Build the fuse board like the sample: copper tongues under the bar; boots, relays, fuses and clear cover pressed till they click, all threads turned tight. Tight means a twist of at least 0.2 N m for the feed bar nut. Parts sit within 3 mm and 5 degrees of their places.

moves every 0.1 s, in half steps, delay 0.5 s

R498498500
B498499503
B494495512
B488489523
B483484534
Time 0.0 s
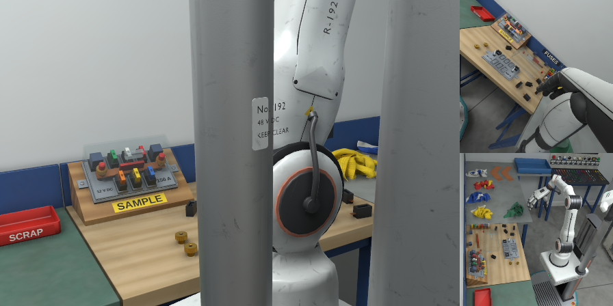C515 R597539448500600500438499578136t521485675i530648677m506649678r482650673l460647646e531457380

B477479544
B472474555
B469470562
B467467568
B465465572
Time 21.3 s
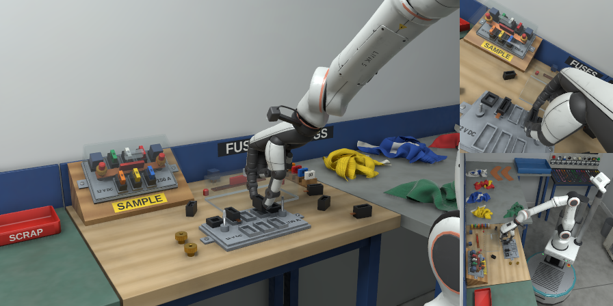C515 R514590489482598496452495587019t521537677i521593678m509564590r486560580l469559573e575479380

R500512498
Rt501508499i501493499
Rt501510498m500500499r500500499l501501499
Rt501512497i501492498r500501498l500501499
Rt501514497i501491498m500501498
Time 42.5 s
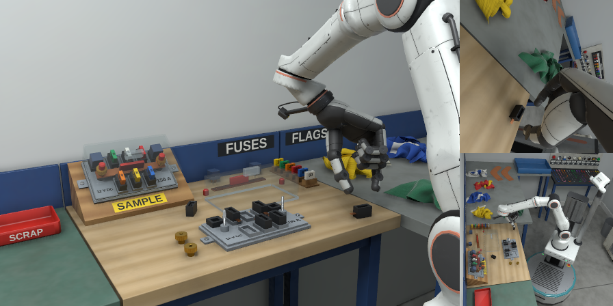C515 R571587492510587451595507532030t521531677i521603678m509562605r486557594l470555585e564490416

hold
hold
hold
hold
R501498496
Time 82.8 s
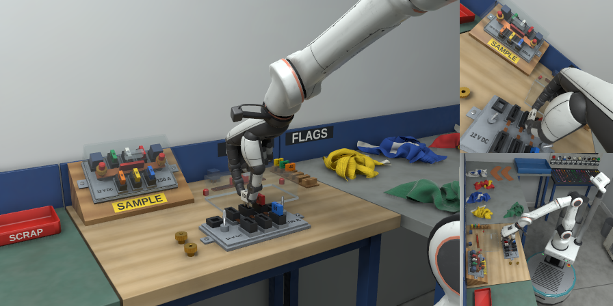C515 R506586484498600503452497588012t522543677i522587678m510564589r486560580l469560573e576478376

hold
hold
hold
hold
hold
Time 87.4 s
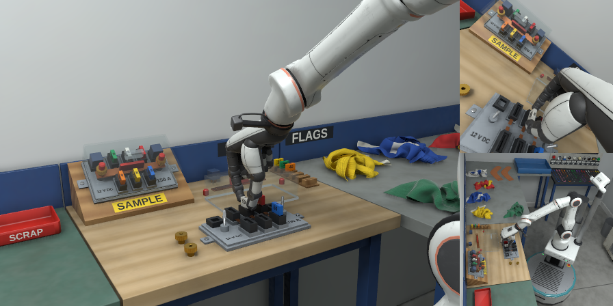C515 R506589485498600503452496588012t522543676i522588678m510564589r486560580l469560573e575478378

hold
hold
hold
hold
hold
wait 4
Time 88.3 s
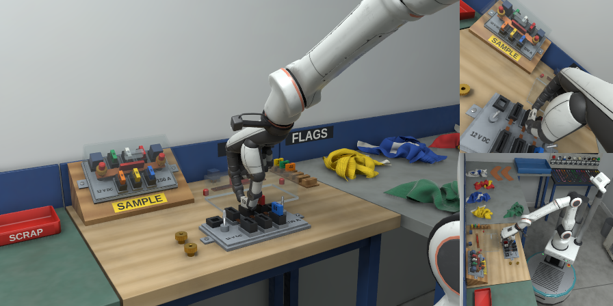C515 R506589485498600503452496588012t522543676i522588678m510564589r486560580l469560573e575478378

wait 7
R502498498t500509498i501492498
Rt500501500i500499500
Rt500499500i500501500
R500496500t500498500i500501500
R500488500t500498500i500501500
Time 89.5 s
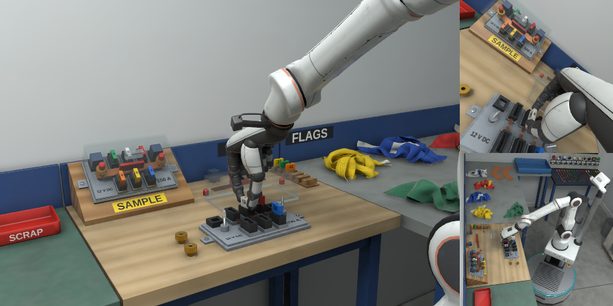C515 R506589485498600503452496588012t522543676i522588678m510564589r486560580l469560573e575478378

R500474500500502500500t500497500i499502500
R503454506502504500500t500495500i499506500m500500503r500498503l500499502
R505438517502508502500t500497500m500498509r500499505l501497507
R513436545503520504500m499499506r500499505l500498505
R523444573505536505500m499497507r500499509l501498507
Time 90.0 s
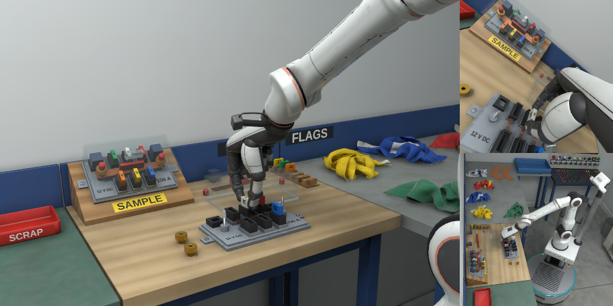C515 R506589485498600503452497588015t521541677i522590679m510564589r486560580l469560573e575478378

R528468593505544505500m500498506l501499506
R529490601507548507500m500498506r500499507l501498504
R532504606507552509500m500500503l500500502
R532506604507552509500i500500499m500501503l500500501
R530506607510552511500
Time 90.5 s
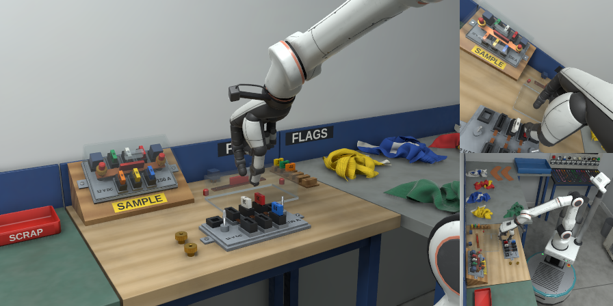C515 R508575492497600505464494593021t521537677i521596679m509562596r486559585l469557578e577478375

R531508609510552511500l501500501
R532508604508550511500i500499500m499501502
R532508606506550511500
R532508606506552513500
R532508606506552515500
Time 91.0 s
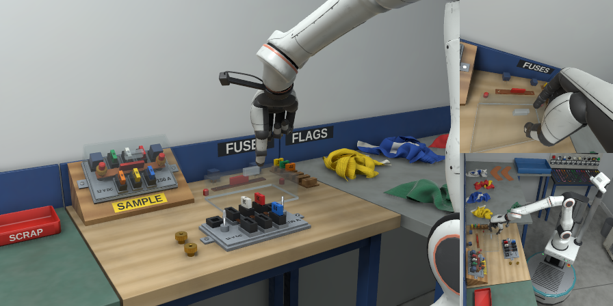C515 R517573520492599512511489599020t521537677i521597678m509560603r486557593l469556584e569480390

R532508602506550515500
R532512602504548516500
R528522593504544514500
R525534583504540514500
R517548560503528510500
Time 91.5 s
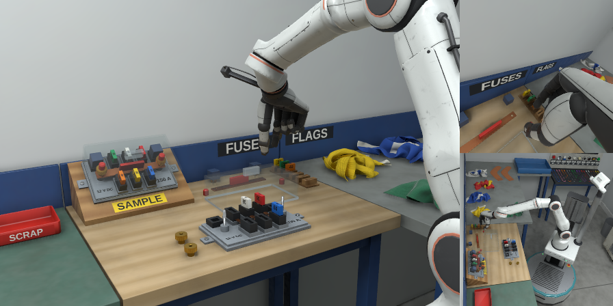C515 R526575553487597521560491579021t521537677i521597678m509561605r486557594l470556584e559492418

R512556539503518506500
R507544517503508504500i501499500
R501530504
R500514498
hold
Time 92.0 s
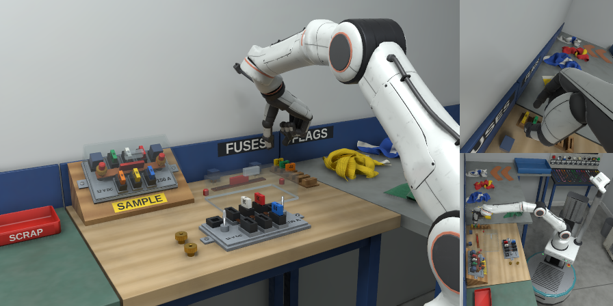C515 R534583577484595528586500550021t521537677i521597678m509561605r486557594l470556584e553513441

Ri499500500
hold
hold
hold
hold
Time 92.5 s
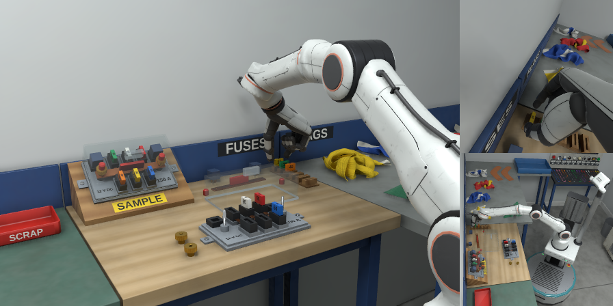C515 R534591580483594530588501547021t521537677i522597678m509561605r486557594l470556584e553517444

R501496496
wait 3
R502508498500502500500t500505500i500495500
R502518498
R500520498t500505500i500495500
R500512498t500505500i500495500
R502504498i501495500
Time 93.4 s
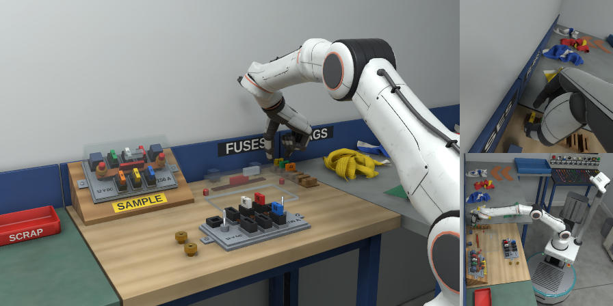C515 R534590579483594530588501547021t521537677i522597678m509561605r486557594l470556584e553517444

Rt500499500i501494500
Rt500504499i500496499m500501500
Rt501510497i500491497m500500496r500500497l500500497
Rt502517495i501487495r500500496
Rm500500495r500500496l501500496
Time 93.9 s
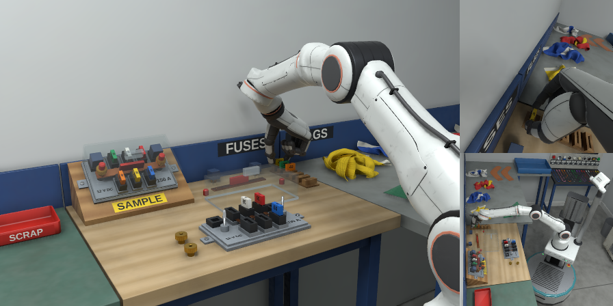C515 R534594579484594530589501546013t522542677i522592678m509561605r486557594l470556584e552518444

Rt501516496i502486496m500500495r500500496l501501496
R500496498r500500496
R500486498m500500496r500500496l501501497
R501474496m500500496r500501496l500501497
R501454492498500500500
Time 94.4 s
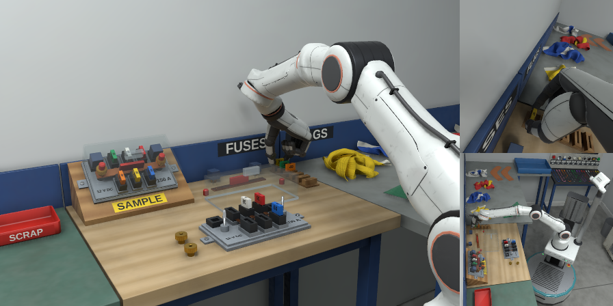C515 R534595579484594530589501546010t522544676i522589678m509562602r486557591l470556582e552518444

R500436484498496498500m500500496r499501496l500501497
R494428460497484496500m500500496r499501496l500501497
R490432433497472494500
R487452413495464495500m500501497r500502498l500501498
R485476403495458495500
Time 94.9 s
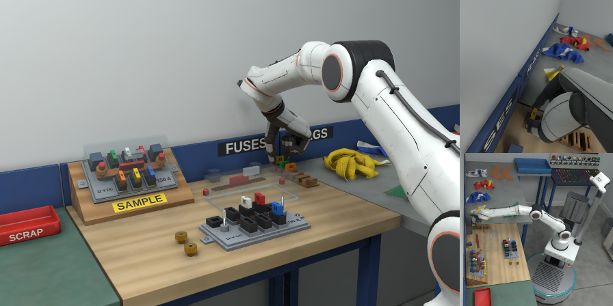C515 R534592579484594530589501546010t522544676i522589678m509562596r486557585l470557577e553517444

R484492397495456495500
R484494393493454495500m500501499r499502499
R484496393493454497500
R484498393494454499500
R484498391494454501500
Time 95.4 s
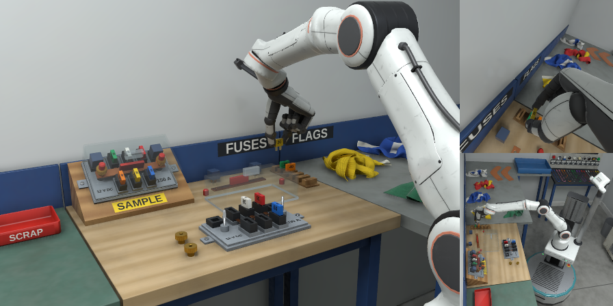C515 R532576566482595524578499563010t522545676i522589678m509563591r486559580l469559573e557501430

R484496391494454501500
R484498393494454503500
R484498393494452503500
R484498395495454505500
R483496403495458507500
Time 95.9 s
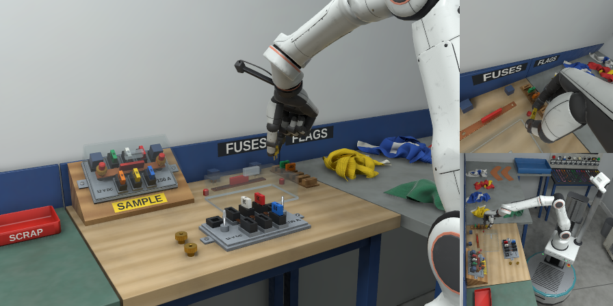C515 R527575536478597512544499590011t522545676i522589678m509564589r485561579l469559572e566484404

R484498405495458507500
R483498403495456509500
R484502405495458509500
R483508403496458511500
R483520416496462511500
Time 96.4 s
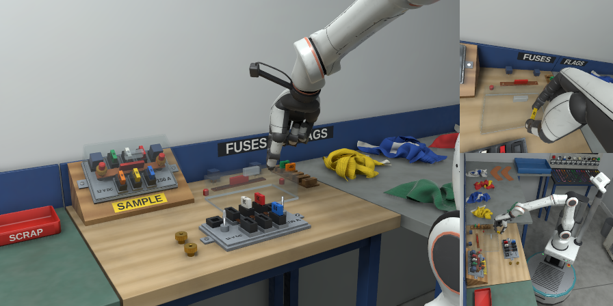C515 R521574506475597500502501600011t522545676i522589678m509564589r485561579l469559572e575479382

R487534441497472509500
R493540465497482505500
R496532486
R498520498
R500508500
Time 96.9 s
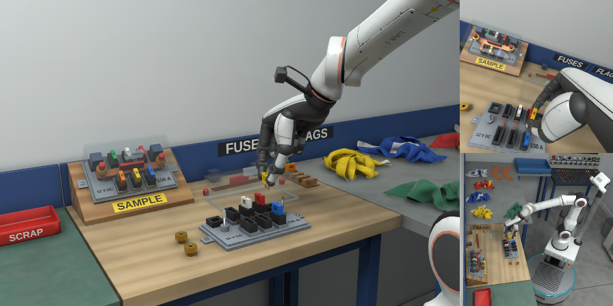C515 R517575479472595488464501593011t522545676i522589678m509564589r485561579l469559572e580479365

hold
hold
hold
hold
hold
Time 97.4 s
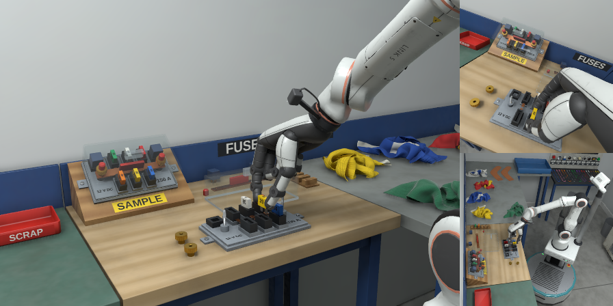C515 R515584470470594483451500587011t522545676i522589678m509564589r485561579l469559572e580479366

R498500502
hold
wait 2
R499504496
R499510496498502500500
R499516496
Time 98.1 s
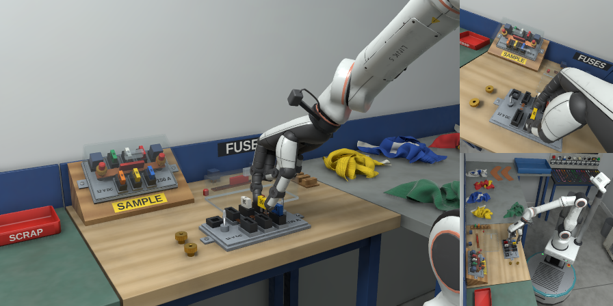C515 R515584471470594483451500587011t522545676i522589678m509564589r485561579l469559572e579479366

R500518498
R500518500
R500518500
R500512500
hold
R500504498
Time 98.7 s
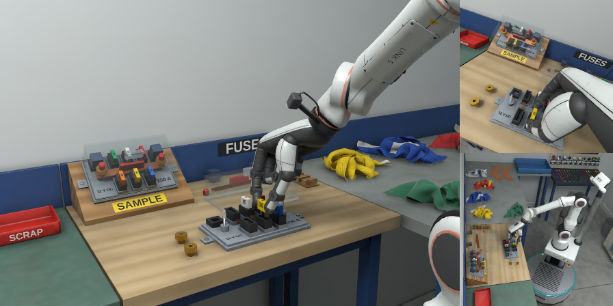C515 R515586470470594482452501587011t522545676i522589678m509564589r485561579l469559572e579479367

hold
hold
hold
R501502496
hold
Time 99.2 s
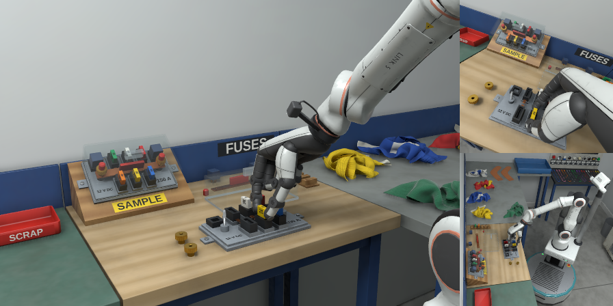C515 R515589470470594482452501588011t522545676i522589678m509564589r485561579l469559572e579479369

hold
R498502500
R496502503
hold
hold
R500502498
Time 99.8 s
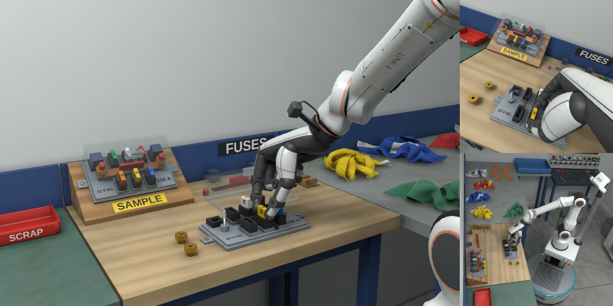C515 R515589470470594482452501588010t522545676i522589678m509564589r485561579l469559572e579479369

R502504498
hold
hold
hold
R500502498t500507498i501492498
R500500498t500501500i500499500
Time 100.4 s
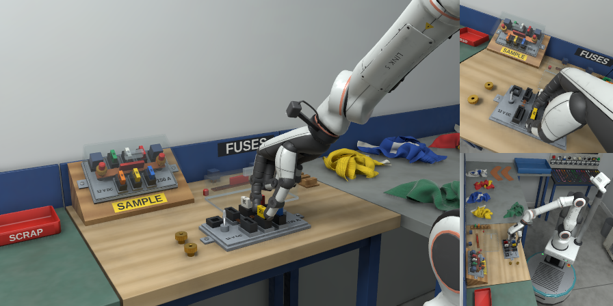C515 R514589470470594482452501588011t522545676i522589678m509564589r485561579l469559572e579479369

Rt500499500i500501500
R500498498t500498500i500502500
R500488498t500498500i500502500
R500476500t500497500i500502500
R502456512500504498500t500495500i500504500m500498506r500498505l501498504
R506444527499512494500m500499506l500498504
R511448557499526492500m500498511r500497509l501497508
R517464584498536488500m500500507r500499506l500499505
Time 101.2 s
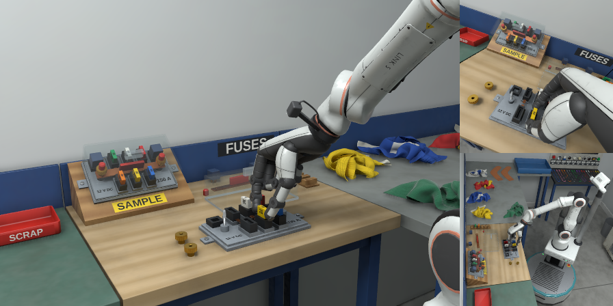C515 R515589470470594482452501588014t522543677i522591678m509564589r485561579l469559572e579479369

R519484600496542488500m500501506r500500505l501500505
R520496602498544488500m500500503r500500503l501500502
R520504602500546488500m500499505r500500503l501500502
R520504602502546488500m500500503r500500503l500500502
R520506604502546488500m500500503r500500502l500500502
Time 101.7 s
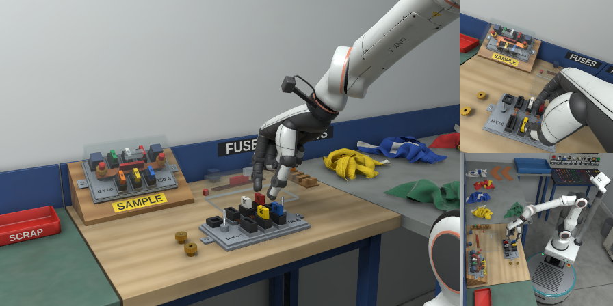C515 R516578477471595485461503592020t521537677i522596678m509562596r486558585l469557577e580479366

R522506608502548490500r500499502
R522506608503548491500l501499501
R522506608505550491500
R521506610505550491500
R520508608505550491500
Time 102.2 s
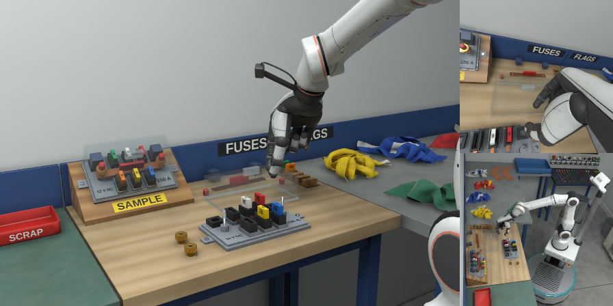C515 R523577508477597493507509599020t521537677i522596678m509562604r486558592l469556583e572480389

R522508604505548493500
R522508604505548495500
R521510596505544495500
R519514584505540495500
R517520574506534497500
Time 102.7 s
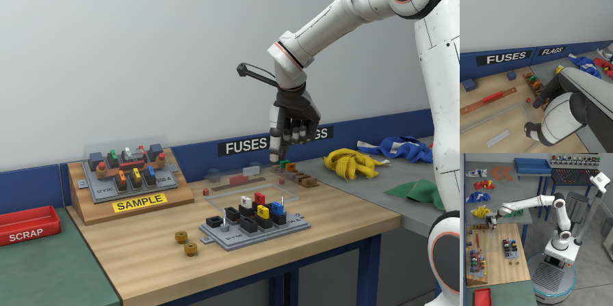C515 R529578535482598501547507588020t521537677i522596678m509561605r486557594l470555584e565486409

R513532561506528499500
R511544547504522499500
R506540525504512499500
R501528508502504500500
R500512498
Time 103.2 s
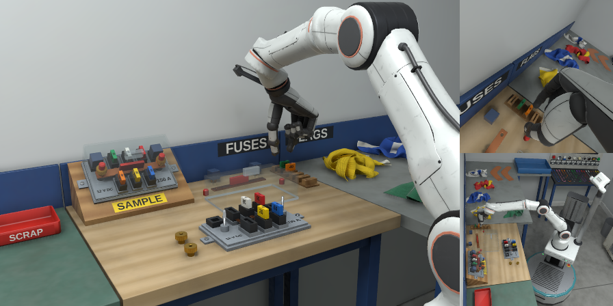C515 R535581562489599510579503561020t521537677i522596678m509561605r486557594l470555584e555506435

hold
hold
hold
hold
hold
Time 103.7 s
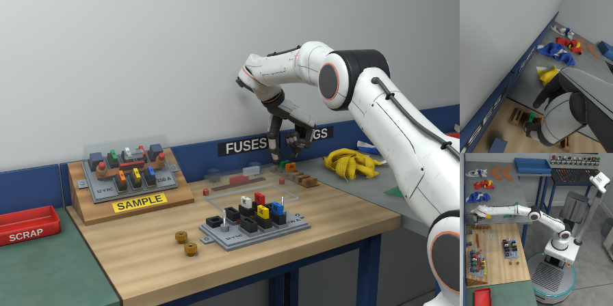C515 R538590573491599514588501547020t521537677i522596678m509561605r486557594l470555584e552522447

hold
R501496496
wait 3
R500506498t500503500i499496500
R500514498502500500500t500505500i500494500
R500516498i500493500
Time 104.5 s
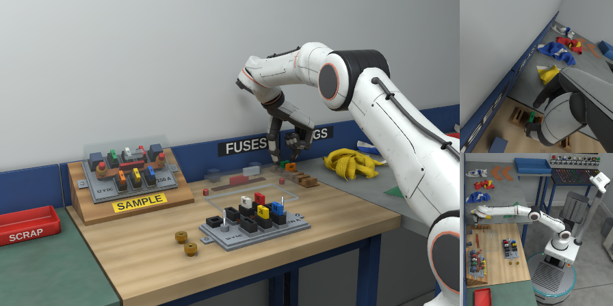C515 R538591573491599515588501547020t521537677i522596678m509561605r486557594l470555584e552521446

R502510498t500504500i500493499
Rt500504500i500493500
Rt500502499i500496499
Rt500508498i501492498m500500497r500500497l500501498
Rt501514496i502487495m500499495r500500496l501501496
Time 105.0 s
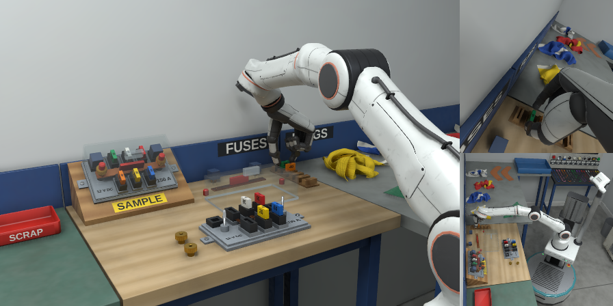C515 R538593573491598515588501547015t521541677i522592679m509561605r486557594l470555584e552521446

Rt501516496i502486496r500500496
Rt501516496i502485496m500500495r500500496l501501496
Rm500500495r500500496l501501497
R500496498r500501496l501501497
R500486498m500500496r500501496l500501497
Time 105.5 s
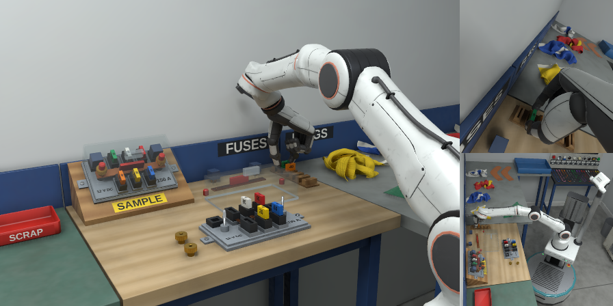C515 R538594573491598515588500547011t521542677i522588678m509562604r486557592l469556583e552521446

R499472496500498500500t502516496m500500496r500501496l500501497
R499448492500496500500
R495430483500492500500m500500496r500501496l500501497
R486428462500482498500
R477434439497472496500m499501497r499501497l500501498
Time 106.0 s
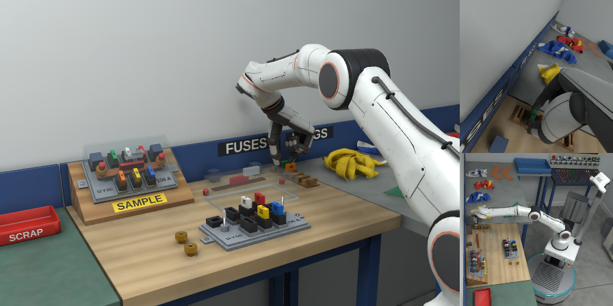C515 R538594573491598515588500547010t521542676i522587678m510561597r486557586l470557577e552521446

R470450422497464496500m499502498r499502498
R466470412498458498500
R464484406498454498500
R460486399495450497500
R458488393496448499500
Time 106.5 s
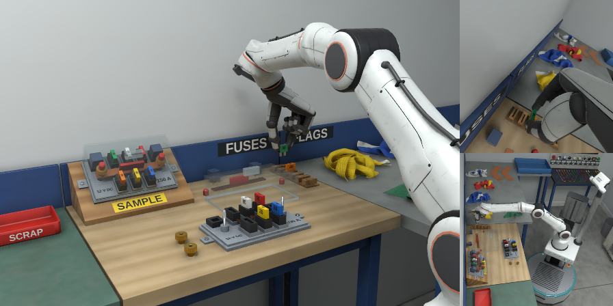C515 R535579567491599514583500556010t521543676i522587679m510562591r486559581l469559573e553513441

R458490393496448501500
R458490393496448501500
R458488393496448501500
R458488393496448503500
R457490391497446505500
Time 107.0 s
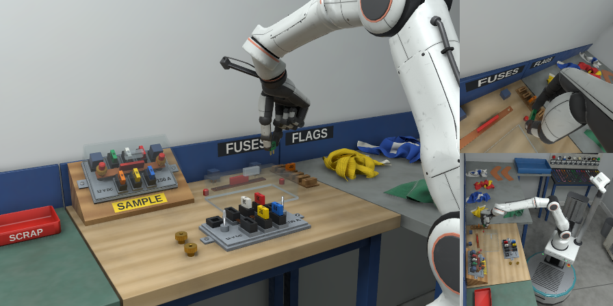C515 R524572542489599508551499586011t521543676i522587679m509563589r486560580l469560572e559490416

R456490393495446505500
R456492393495448505500
R458504399497450507500
R461524405497452507500
R469542426495462507500
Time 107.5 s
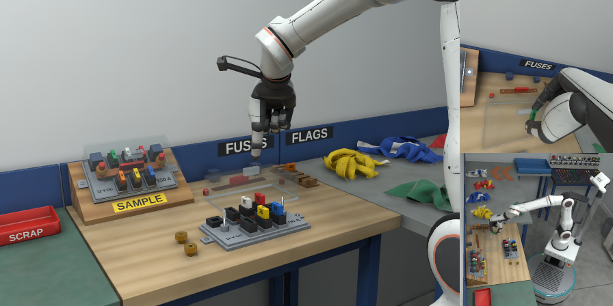C515 R512569512487599501504500600011t521543676i522587679m509563589r486560580l469560572e569480392

R479560455495476505500
R491562479497488505500
R497548492
R500526498
R500510500
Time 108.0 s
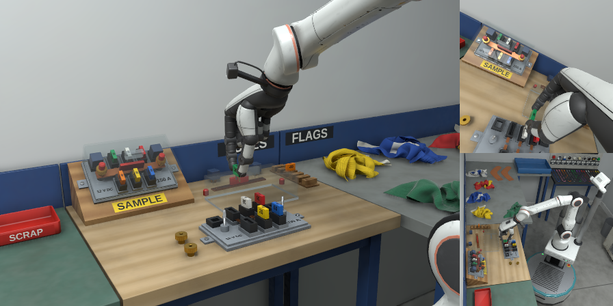C515 R500572485486599494458500591011t521543676i522587679m509563589r486560580l469560572e577478376

hold
hold
R498502502500502498500
R496504503
R496510501
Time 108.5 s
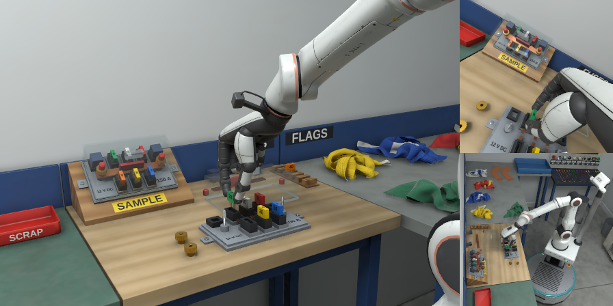C515 R498584480484598491451500587011t521543676i522587679m509563589r486560580l469560572e576478378

R500516500
R500520498
R500518500
R502512498
R502508498500502500500
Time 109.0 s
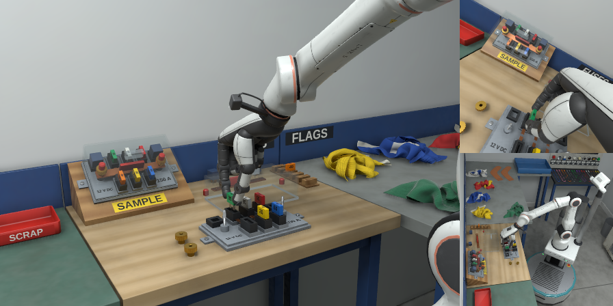C515 R498585481485598491452501588011t521543676i522587679m509563589r486560580l469560572e575479379

hold
hold
hold
R501506496
hold
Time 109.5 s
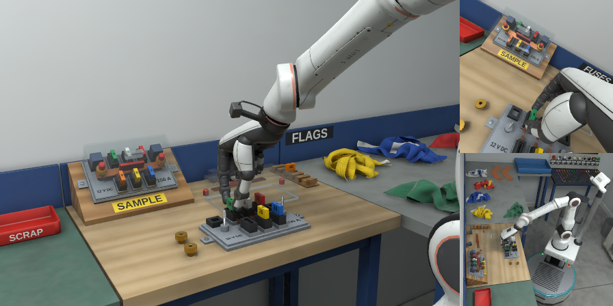C515 R498588481485598491452500588011t522543677i522587678m509563589r486560580l469560572e574479380

hold
R500506500
R498506502
hold
hold
hold
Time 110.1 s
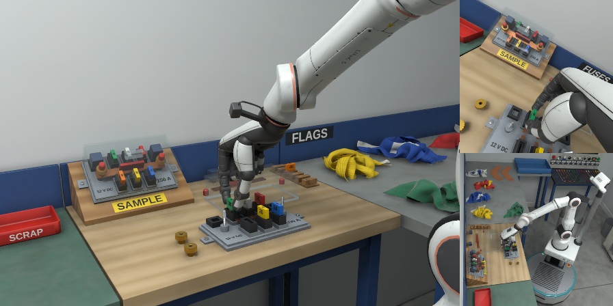C515 R498588481485598492452500588011t522543676i522587678m509563589r486560580l469560572e574479380

R500504498
hold
hold
R500502498t500511497i502489496
R502500498t500504499i501496499
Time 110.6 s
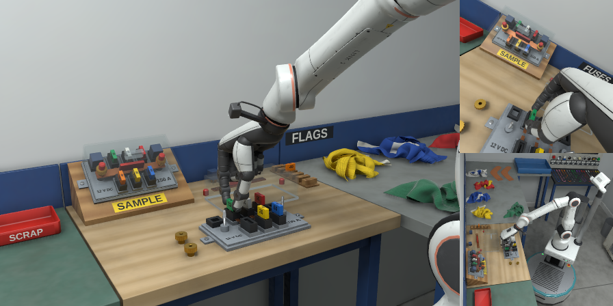C515 R498588481485598491452500588011t522542677i522587678m509563589r486560580l469560572e574479380

Rt500499500i500501500
R500496500t500499500
R500488500t500498500i499501500
R500476500t500498500i499502500
R505458507500504500500t500494500i499507500m500499502r500499502l500499502
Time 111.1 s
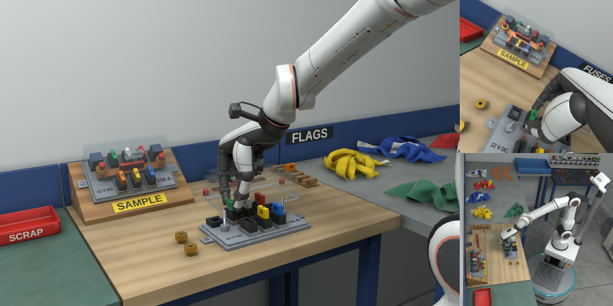C515 R498588481485598491452500588012t521542676i522587678m509563589r486560580l469560572e574479380

R511444521500512498500i500507499m500499507r501496504l500500504
R523446547497524494500t500497500m500499506r500498508l500498505
R535458574497538492500t500501500m500499510l501497508
R544474592497548490500r500500505
R547488596497550490500i500499500m500500507r500500503l501500503
